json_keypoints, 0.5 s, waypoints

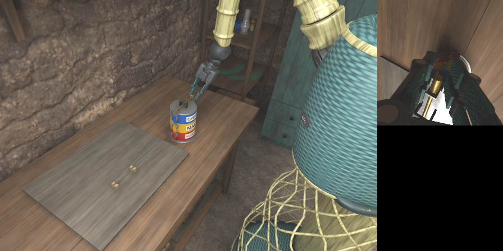R 538 -397 185, 38 3 -92, -83 45 -33, 26. Base. Camera 534 633 824, 2 -77 -63, -100 -6 4
{"arm": {"points": [492.5, -400.3, 295.6, 557.4, -406.8, 192.3, 519.6, -386.4, 177.3]}, "base": [0.0, 0.0, 0.000]}

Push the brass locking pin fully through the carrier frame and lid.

{"arm": {"points": [483.9, -406.8, 320.9, 547.8, -412.5, 217.0, 509.9, -391.9, 202.5]}, "base": [0.5, 0.0, 0.000]}
